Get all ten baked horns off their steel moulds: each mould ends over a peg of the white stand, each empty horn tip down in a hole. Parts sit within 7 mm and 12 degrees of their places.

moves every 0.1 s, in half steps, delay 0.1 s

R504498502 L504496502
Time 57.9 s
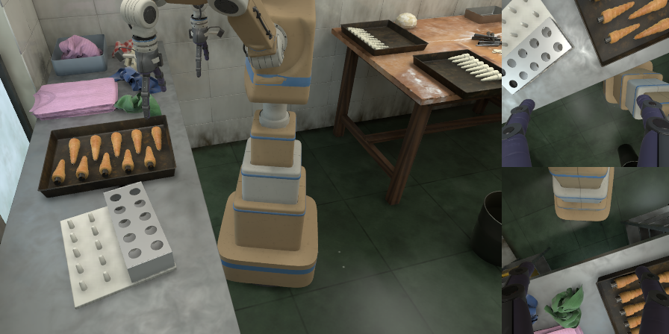C539 R453653593500600500489500401126t500426646i500574647e467574645 L433631485500600500511500599126t500575646i500426647e489557481

B500501503
B500504510
B501509519
B501514529
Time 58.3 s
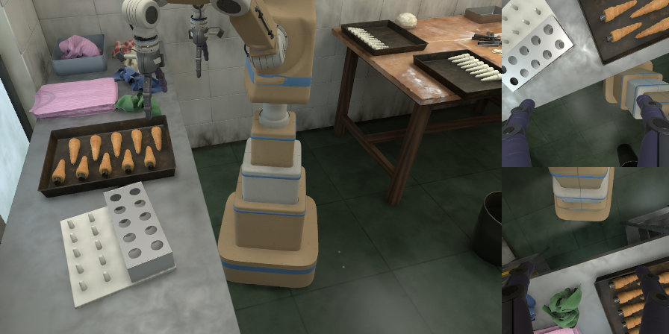C539 R453653589500600500492500400126t500426646i500574647e465574641 L436630481500600500508500600126t500575646i500426647e492557478

B501518538
B501521545
B500525554
B500528560
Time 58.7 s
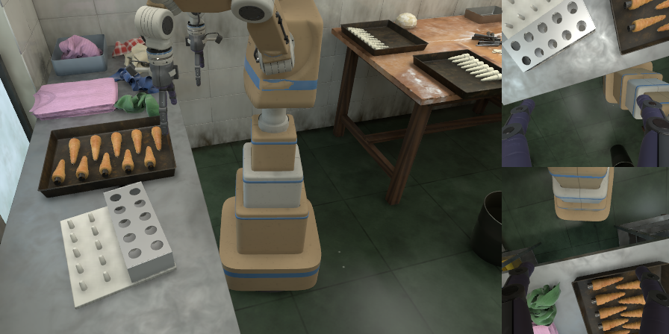C539 R453653570500600500505500400126t500426646i500574647e458574623 L451631460500600500495500600126t500575646i500426647e507557465

B501531568
B501533573
B500535576
B500537579
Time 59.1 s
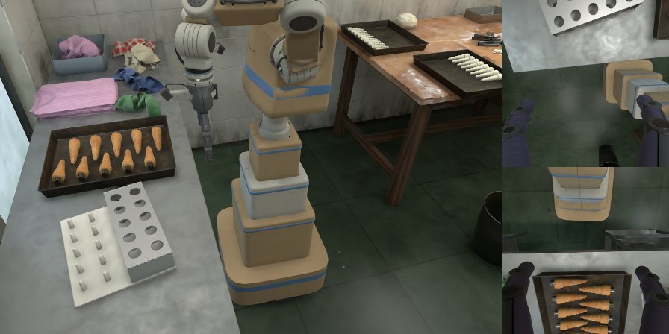C539 R458653541500600500527500404126t500426646i500574647e452574594 L481631433500600500473500596126t500575646i500426647e534557450

B500536579
B500536579
L501496507 B500536578
B500535576
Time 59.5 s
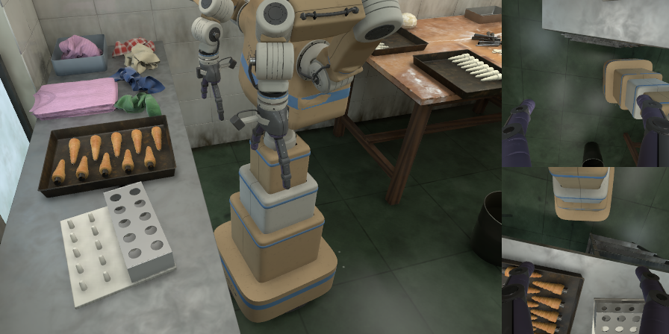C539 R472653511500600500550500413126t500426646i500574647e452574560 L520631411500600500450500587126t500575646i500426647e567557441

B500534574
B500532569
B501529563
B501527559
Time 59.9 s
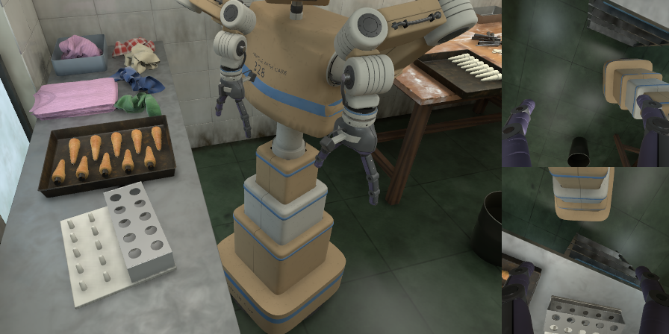C539 R490653487500600500567500426126t500426646i500574647e460574532 L558631400500600500433500574126t500575646i500426647e598557439

B500523550
B500519542
B501515533
B501511524
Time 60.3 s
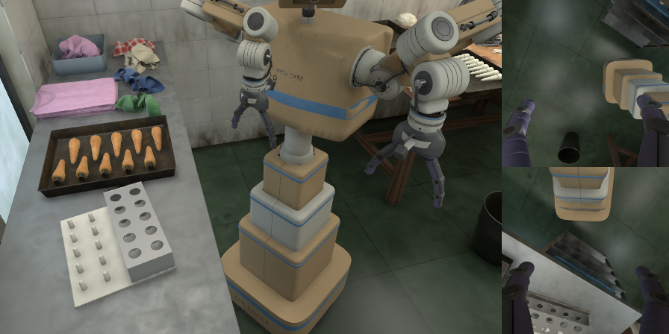C539 R503653475500600500576500435126t500426646i500574647e467574515 L582631398500600500424500565126t500575646i500426647e616557442

B500507515
R498498504 B501503507
B504502510
B510505523
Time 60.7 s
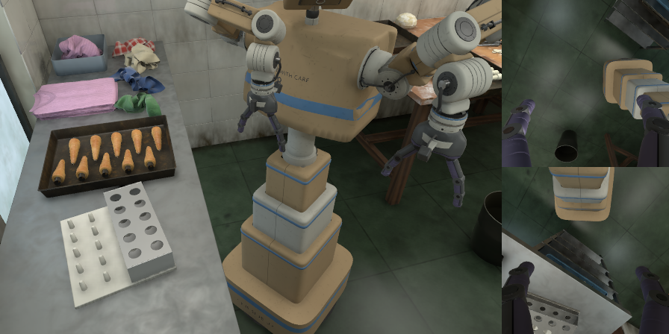C539 R506653472500600500579500438126t500426646i500574647e469574510 L588630398500600500421500562126t500575646i500426647e621557443

B516509539
B520511551
B524514561
B526515566
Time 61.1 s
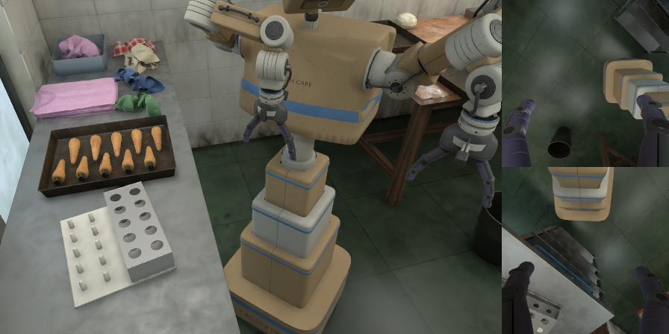C539 R514654457500600500587500450126t500426646i500574647e473574490 L606631395500600501413500550126t500575646i500426647e632557445

B528516570
B526515566
B524514560
B520511550
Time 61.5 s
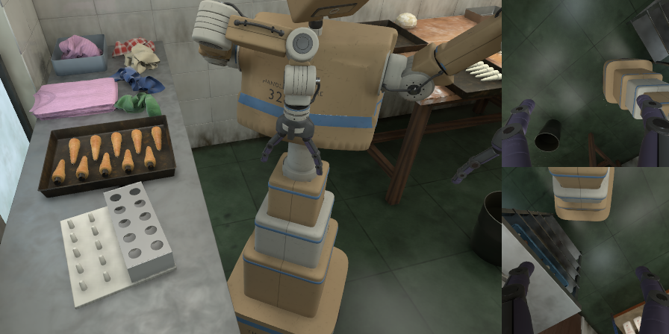C539 R529653439500600500595500469126t500426646i500574647e481574463 L631631398500600500405500531126t500575646i500426647e646557452

B514508537
B508505522
hold
hold
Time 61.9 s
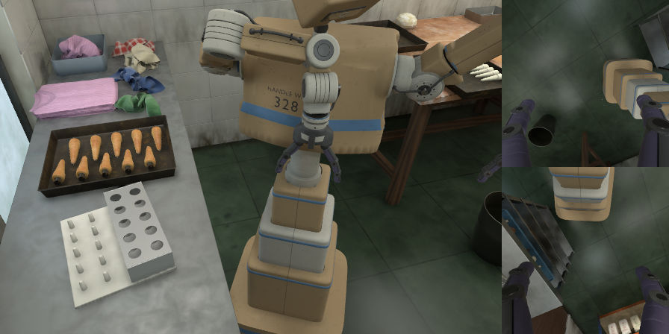C539 R535653434500600500597500476126t500426646i500574647e485574454 L640631400500600500403500524126t500575646i500426647e651557455

hold
hold
hold
hold
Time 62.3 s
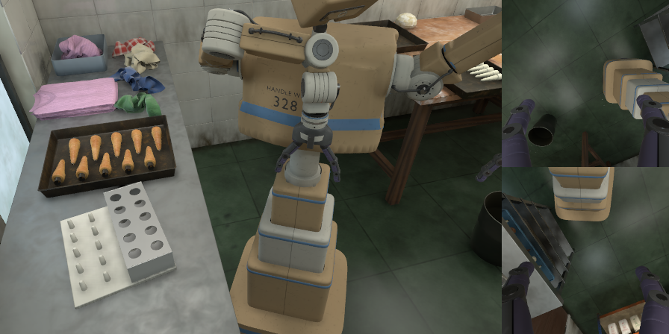C539 R535653434500600500597500476126t500426646i500574647e486574454 L640631400500600500403500524126t500575646i500426647e651557455

hold
hold
R498500504 L498500504
R498514504e504534488 L498512504e485502503
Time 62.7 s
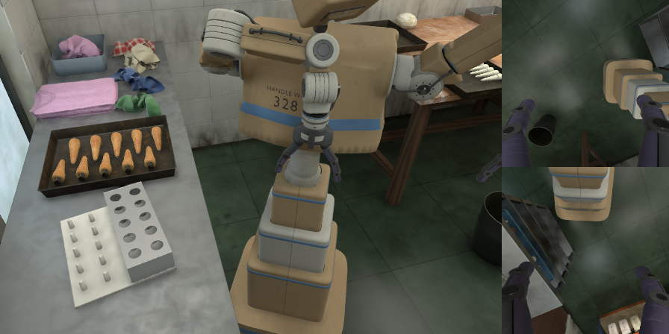C539 R535654434500600500597500476126t500426646i500574647e486574454 L640631400500600500403500524126t500575646i500426647e651557455

R498530504e502560483 L498530504e472508510
R498542504e504562488 L499540502e472518510
R498544504e503550495 L498542504e479526505
R498538504e504542497 L498538504e490534502
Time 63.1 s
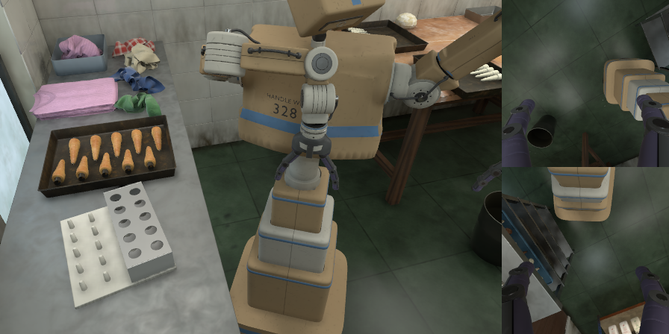C539 R535662434500600500597500476126t500426646i500574647e485586452 L640640400500600501403500524126t500575646i500426647e646560457

R498528504e504532502 L498526504e493534501
Re504514502
hold
hold
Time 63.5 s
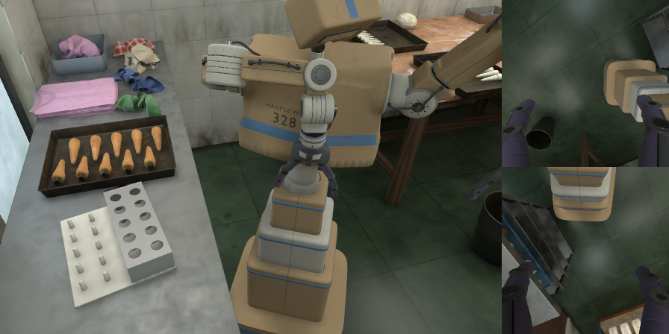C539 R535666434500600500597500476126t500426646i500574647e485590452 L640643400500600500403500524126t500575646i500426647e645564458

hold
hold
hold
R498498504501500498500
R499498506504498493500
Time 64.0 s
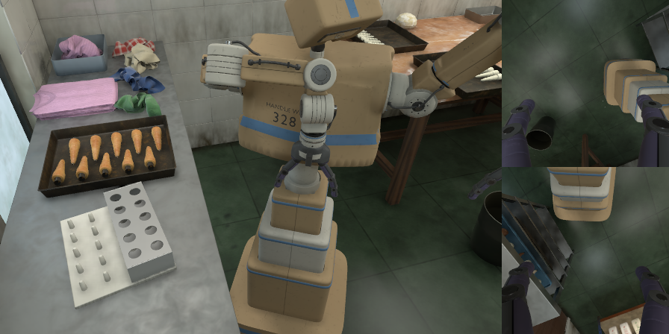C539 R535666434500600500597500476126t500426646i500574647e485590452 L640643400500600500403500524126t500575646i500426647e646564458

R500498509508496489500
R500496509511494483500
R501494512515492476500
R498492512518492471500e440542481
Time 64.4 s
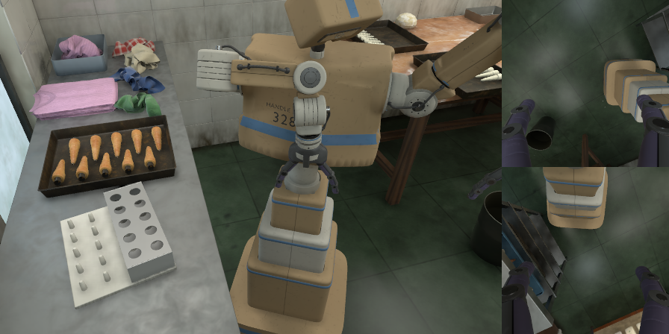C539 R536666436512599509597490480126t500426646i500574647e477593449 L640643400500600500403500524126t500575646i500426647e646564458

R494492511519492465500e431554481
R489490508517492459500e421558487
R483488507517494455500e410566495
R474488502515496451500e402578504
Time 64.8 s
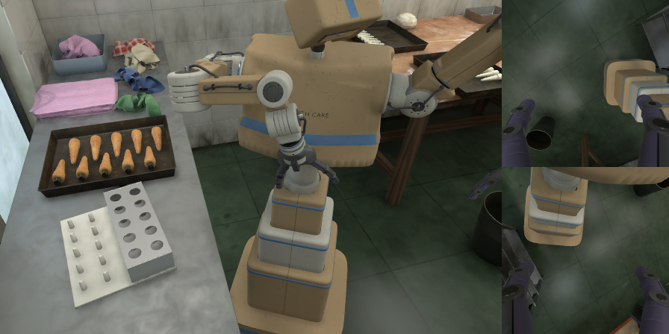C539 R535664438540589523591463482126t500426646i500574647e459606447 L640643400500600500403500524126t500575646i500426647e646564458

R461490497511498449500e397584518
R448494495508502447500e394596532
R435500495502506449500e397596549
R419506495499510452500e397594574
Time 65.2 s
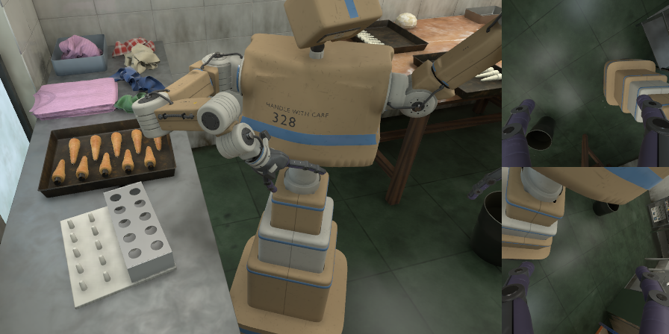C539 R525662436570566527571433478126t500426646i500574647e436626454 L640643400500600500403500524126t500575646i500426647e646565458

R405512499494516456500e401586592
R395522505489520462500e408574607
R386530514484522471500e417558626
R384534526483522482500e430536630
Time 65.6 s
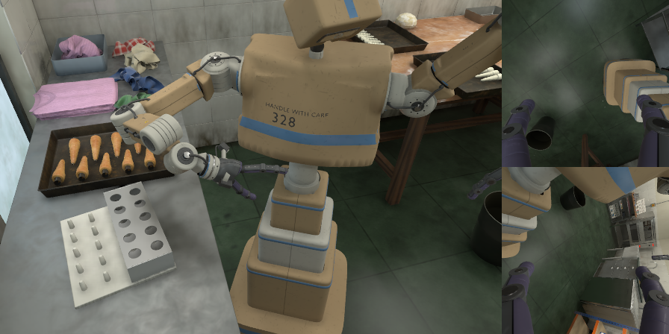C539 R503666436589545511546414477126t500426646i500574647e415643478 L640643400500600500403500524126t500575646i500426647e646565458

R381536540481522490500e440514638
R386534552480520499500e452490636
R394532561481516510500e466466627 L501498503
R403526571482510517500e475446614
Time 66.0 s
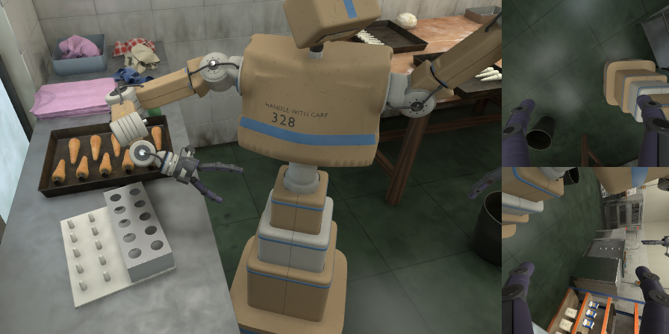C539 R478674446590543491542411484126t500426646i500574647e404641509 L639643400500600500403500524126t500575646i500426647e646564458

R412518575483502523500e487428600
R428510575489496526500e498420576
R440504574491490529500e502410560
R452498572492484528500e509408543
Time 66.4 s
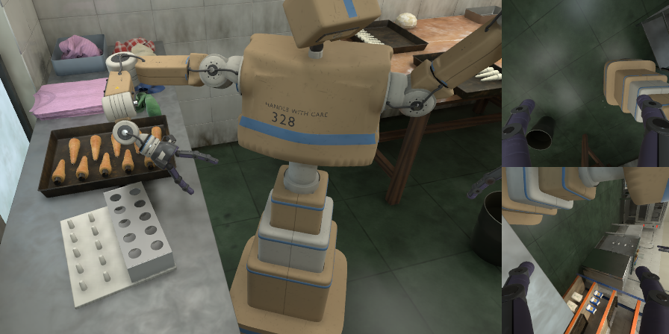C539 R460678462580558487558419494126t500426646i500574647e403622528 L639643400500600500403500524126t500575646i500426647e646565457

R461494568495480527500e516406525
R472492560497476526500e517416507
R482492554499474522500e519424494
R489490546502474517500e519430485
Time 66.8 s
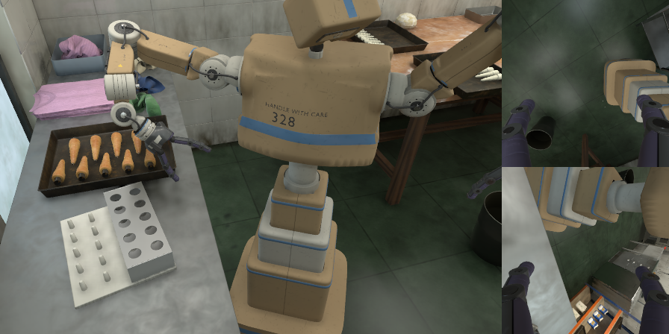C539 R453677475569572498572431508126t500426646i500574647e407602531 L639643400500600500403500524126t500575646i500426647e646565457

R494490540503476515500e520438479
R497490535505478512500e518448475
R498492529504480509500e515458476
R500494521503484506500e511470479
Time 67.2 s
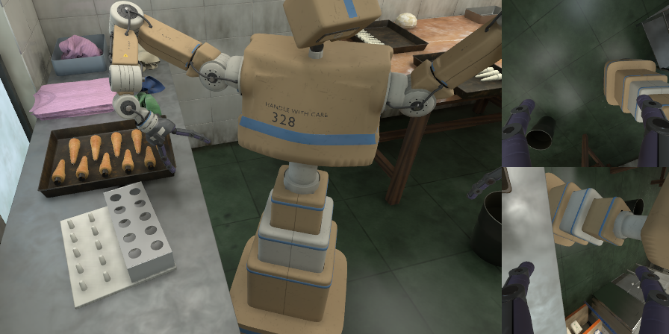C539 R452676483561578511576438519126t500426646i500574647e411590527 L639643400500600500403500524126t500575646i500426647e646565457

R500496513503490504500e507480488
R500496509e504490493
hold
hold
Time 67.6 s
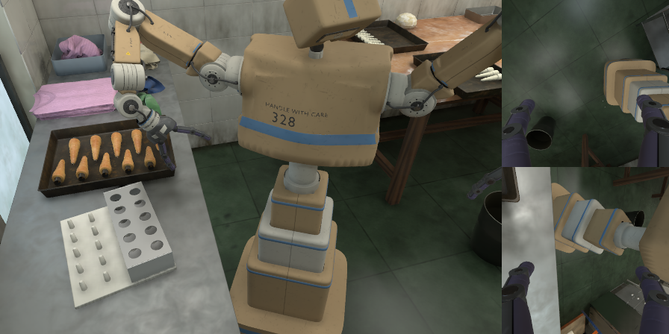C539 R452675485559579515576439522126t500426646i500574647e412588525 L639643400500600500403500524126t500575646i500426647e646565457

hold
hold
hold
R503496504
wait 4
L505498503498496504500
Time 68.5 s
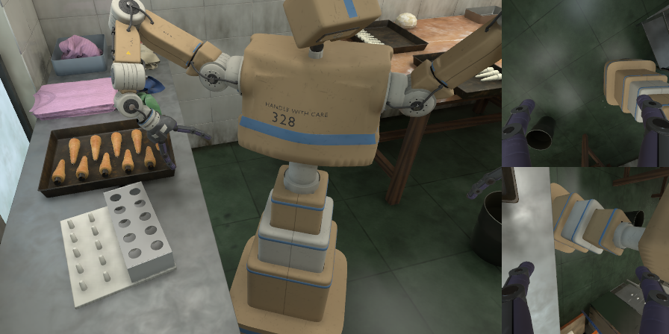C539 R452675485559579515576439521126t500426646i500574647e412588526 L639643400500600500403500524126t500575646i500426647e646565457

L511498506497488510500
L516498509496480516500e529510522
L520502513494472524500e540516535
L519506515494464533500e556528544
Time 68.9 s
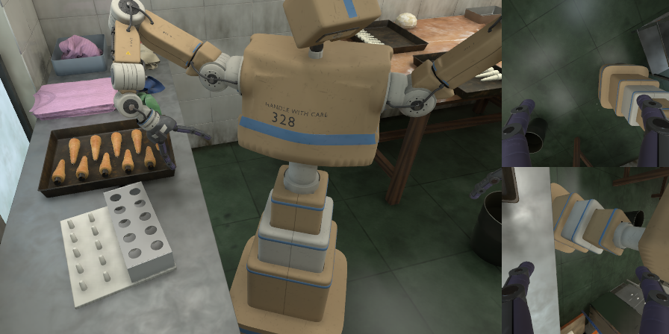C539 R452675485560579515576439521126t500426646i500574647e412588526 L641643401491600497401492513126t500575646i500426647e652567463

L515510515494460540500e566542547
L507516513497458548500e572556548
L490522510502460556500e572570543
L474524506507462563500e570584535
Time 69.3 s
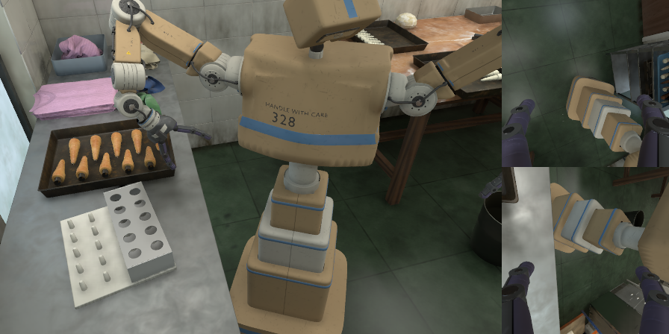C539 R452675485560579514576439521126t500426646i500574647e412588526 L643646403461591487410460484126t500575646i500426647e668579473

L453522502512468567500e565596526
L435516499514478567500e555602511
L418508497520488565500e542602493
L403498498523496562500e530604478
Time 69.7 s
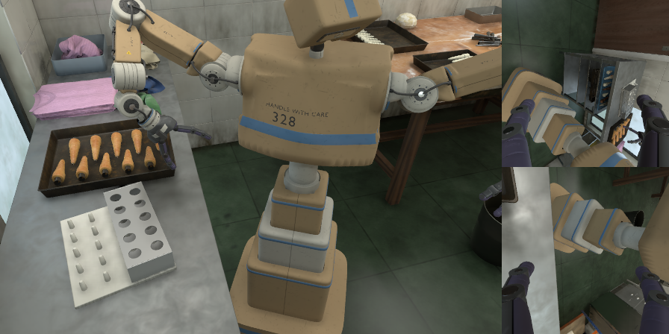C539 R452675485559579514576439521126t500426646i500574647e412588525 L630650403425564483445425462126t500575646i500426647e680601476

L394486500526506557500e522594464
L395474505525514550500e506580451
L399468511525518543500e496566448
L407464516521522532500e492550443
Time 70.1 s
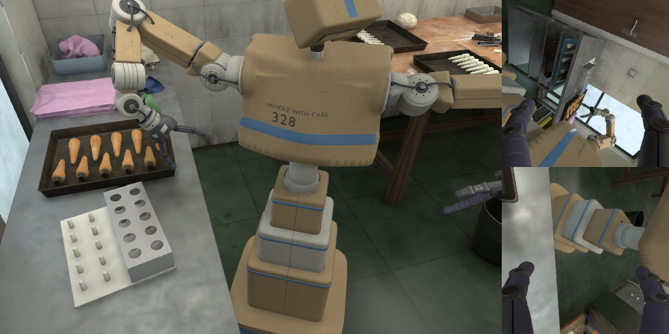C539 R452675485559579514576439521126t500426646i500574647e412588525 L607646403405530498475418449126t500575646i500426647e682619466

L418466522521524525500
L434468521516520517500
L448474520512518511500
L466480516510512507500
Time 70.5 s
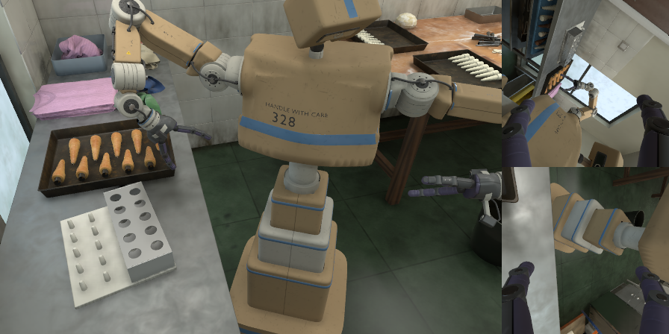C539 R452675485559579515576439521126t500426646i500574647e412588526 L590639408402513517479422441126t500575646i500426647e679625456

L481488510506508506500
L493494505
hold
hold
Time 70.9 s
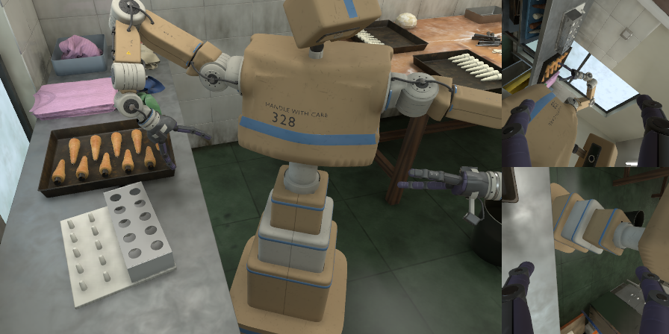C539 R452675485559579514576439521126t500426646i500574647e412588526 L586637409403510523478424439126t500575646i500426647e678626454

hold
hold
L500496504
L502496505
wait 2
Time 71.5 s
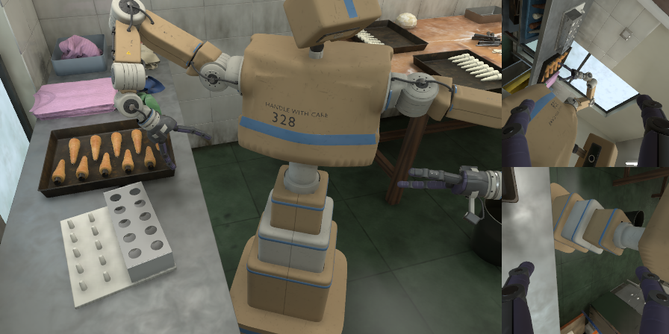C539 R452675485559579514576439521126t500426646i500574647e412588526 L586637410403510522478424439126t500575646i500426647e678626454

hold
R495498502500498504500t500510500i500490500 L488498505512496495500t500489500i500511500
R487500502500496509500t500512500i500488500 L476498507524494490500t500488500i500512500
R484502505500496509500t500511500i500489500 L467500507530494487500t500489500i500511500
R484502505500496509500t500508499i500490499 L457502509532496487500t500492499i500510499
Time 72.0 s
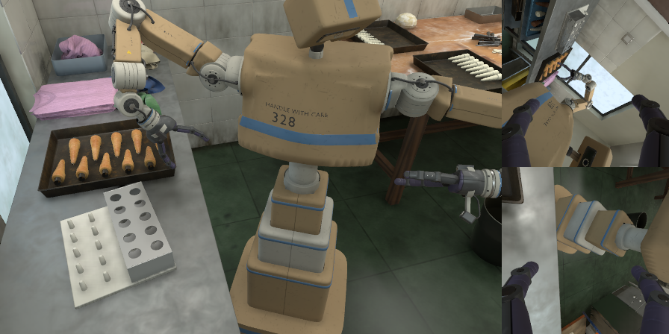C539 R450675485556581516578442523111t500436646i500563647e413586524 L583637410403512521476433430111t500564646i500437647e678626453

R479500505499496511500t500506500i500489500 L451502510531498489500t500494500i500511500
R478500507500494513500t500505500i500489500 L449500511531498489500t500495500i500511500
R477502508500494513500t500506500i500488500 L446500512532498487500t500494500i500512500
R475502509500496513500t500507500i500489500 L445502509531498489500t500493500i500512500
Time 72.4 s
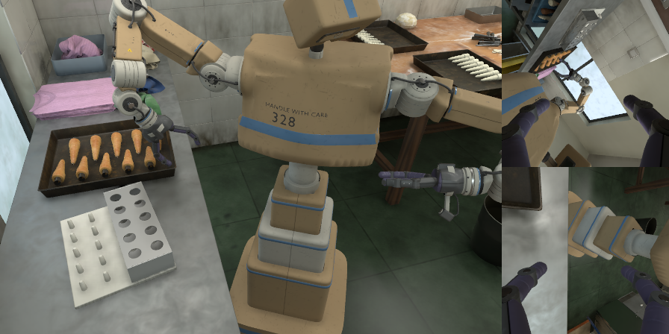C539 R446676486548586517582449526091t500443646i500551647e415583523 L572638412404515523473454416091t500556646i500449647e674629446

R472502510501496514500t500508500i500489500 L442502510531498489500t500492500i500512500
R472502510502494513500t500508500i500488500 L444502511529498488500t500492500i500512500
R474504511502494513500t500508500i500490500 L442502512529496488500t500492500i500512500
R474502511502496513500t500508500i500495500 L442502512528496490500t500492500i500512500
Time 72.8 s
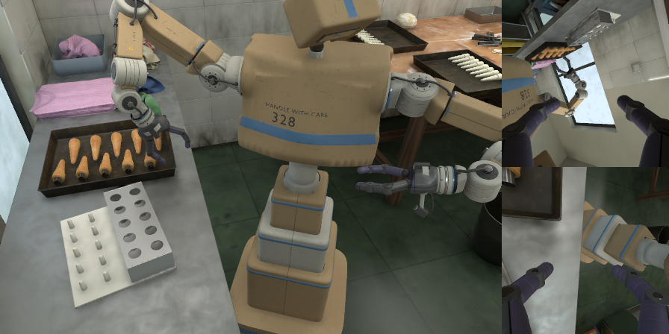C539 R439677487539590520585457529068t500453646i500538647e416580521 L559639414405518526471477407067t500547646i500463647e668632437

R473502513504496514500t500508500i500497500 L441502514530494491500t500492500i500505500
R472502514504494514500t500510500 L439504513531494489500t500489500i500505500
R472504514502494513500t500503500i500492499 L440504511531494489500t500488500i500503500
R473504513503494511500t500504500i500499500 L440502511528494490500t500499500e456508463
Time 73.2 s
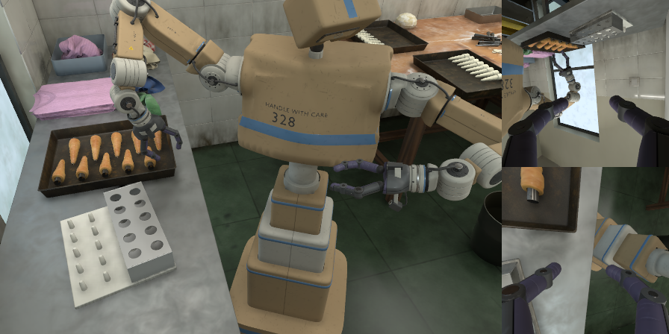C539 R433678490529593523588464531053t500464646i500534647e418578519 L546641416406519527473501404048t500535646i500471647e659636429

R475504514506496510500t500505499i500494499 L439502513530492491500t500496499i500509498e455506465
R474504515506496510500t500502500i500503500 L436504513530492491500t500495500i500501500
R475504516505494512500 L436504513529492493500t500493499i500506498
R475504516505494512500t500499500e500502484 L433504514532490492500t500497500i500497501
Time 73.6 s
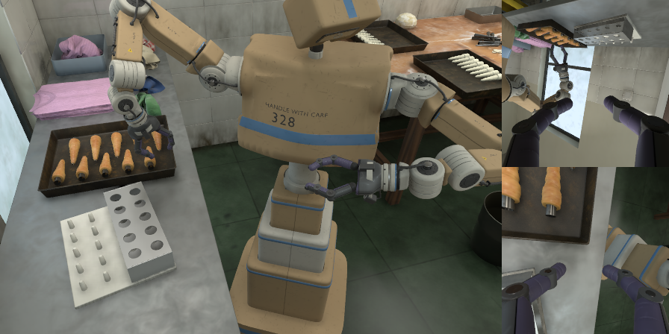C539 R426680493521594528589470533047t500467646i500530646e419577516 L531642418406520526479525405036t500529646i500476646e648638421

R475504516508496511500e490510488 L433504514532488492500
R474506518509496509500e490512485 L432502513532488492500
R475508516507496508500e496506482 L432504513532488495500
R477508517507496508500 L430506512532488495500i500499500
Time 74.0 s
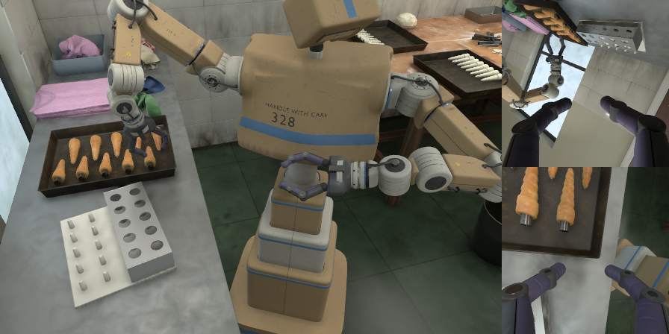C539 R420682496514593534590474535050t500466646i500533646e418579514 L516643421405519523489548413036t500527646i500474647e635642415

R479508518507496508500 L426506515535488494500
R478508520507498508500 L426504515534488496500
R478510520507500508500 L426504515536486497500
R482512520507500508500 L426504515536486497500
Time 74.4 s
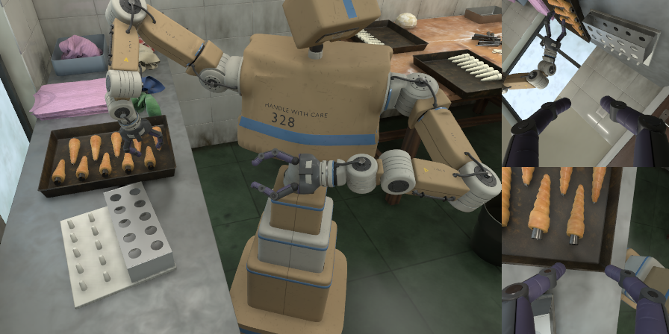C539 R414684500507592539591478535050t500466646i500533646e417580511 L499645423404518520498570428037t500527646i500474647e619647413

R485514519506500506500 L426504515535486498500
R486514518504500505500 L426506515535486498500
R490512515503502504500 L426506515534486500500
R494512515 L426506515532488499500
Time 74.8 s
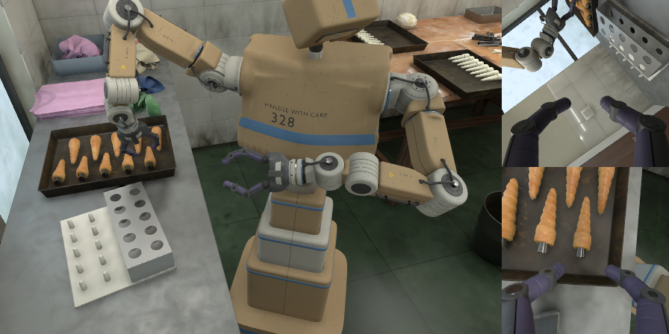C539 R410688503504590543592480534050t500466646i500533646e415582509 L482646426402515515506587450037t500527646i500474647e602652415

R495514513501502503500 L434504512530490500500e436512518
R496512512501504503500 L445502509524490502500
L470500505512494502500
L494498503
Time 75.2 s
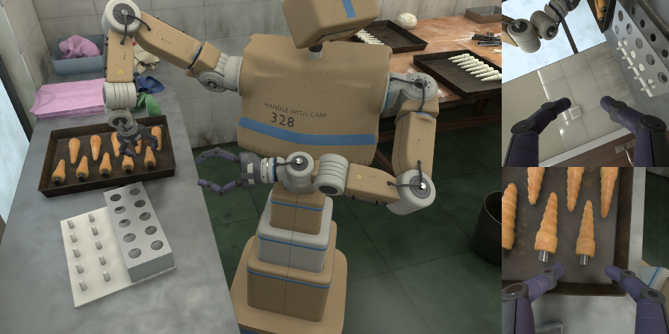C539 R409691506504590543593480532050t500466646i500533646e414584509 L468648428401512511508595469037t500527646i500474647e591655419

hold
hold
hold
hold
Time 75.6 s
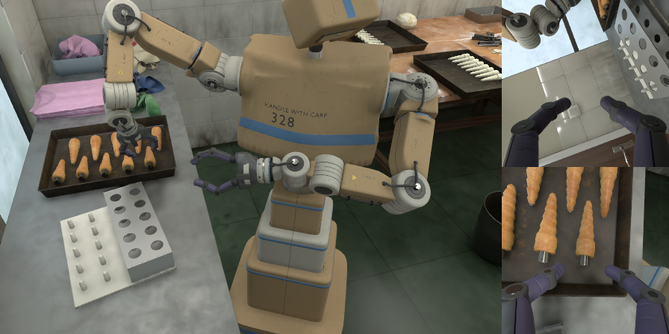C539 R409691506504590543593481532050t500466646i500533646e414584509 L467648428401512510508595470037t500527646i500474647e591655419

hold
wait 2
R497520526500502500500
R492540548500504500500
R493540542
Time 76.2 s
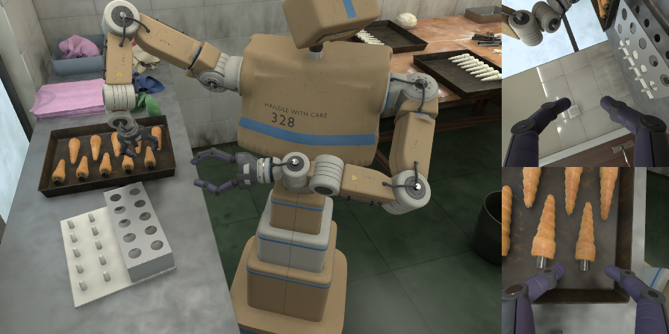C539 R408696511505590543593480530050t500466646i500533646e412587512 L467648428401512510508595470037t500527646i500474647e591655419

R500536525 L504496502
R507538522
R507544524
R505538521
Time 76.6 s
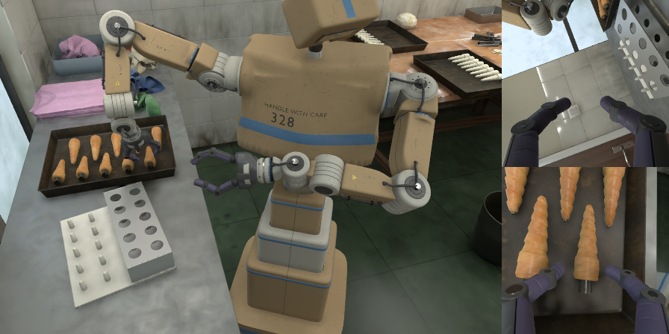C539 R408705516505590543593480530050t500466646i500533646e408595513 L468648428401512510508595470037t500527646i500474647e591655418

R503526515
R502510510
R503500504t500505500i500495500
hold
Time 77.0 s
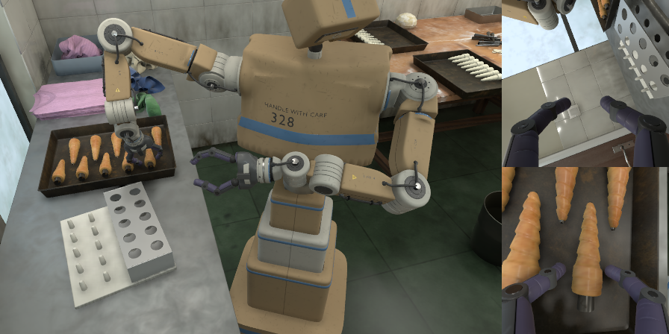C539 R408709518505590543593481530048t500468646i500532646e407598514 L468648428401512510508595470037t500527646i500474647e591655418

hold
Rt500504500i500495500
Rt500504500i500495500
Rt500504500i500495500
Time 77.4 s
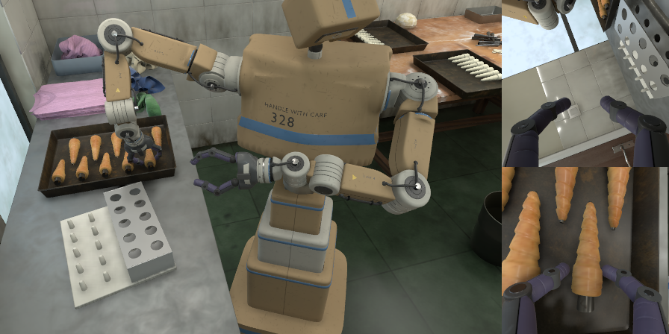C539 R408709518505590543593480530036t500473646i500526646e407598514 L467648428401512510508595470037t500527646i500474647e591655418

Rt500504500i500495500
Rt500504500i500495500
Rt500500501i500499500
Rt500503499i500494498
R503492499500502500500t500505498i500491497
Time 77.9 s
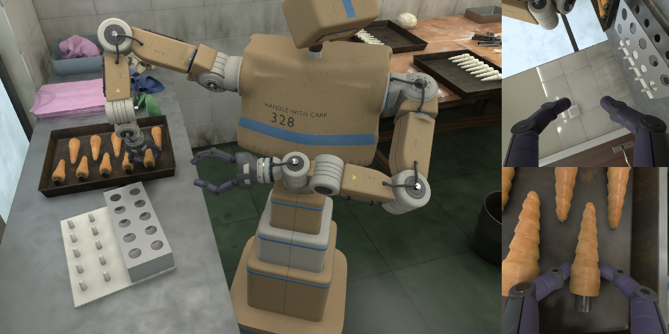C539 R408709518505590543593480530031t500476646i500524647e407598514 L467648428401512510508595470037t500527646i500474647e591655418

R507466483497506501500t500506498
R512436465494512503500t500507498i500491498
R524428456491526504500
R531432451489540503500
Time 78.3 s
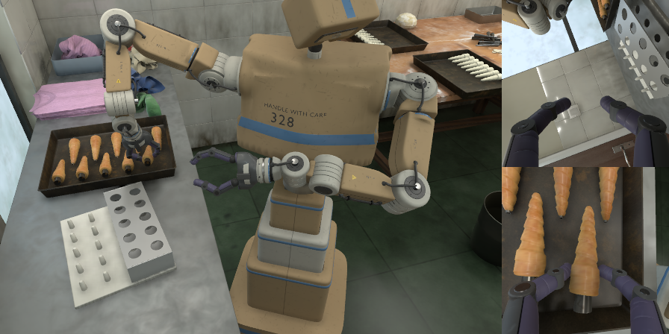C539 R411699511507592539596484521028t500477646i500522646e410589516 L468648428401512510508595470037t500527646i500474647e591655418

R536436445487546500500e523460524
R543442441486544497500
R548444431484540491500
R552442424483534484500
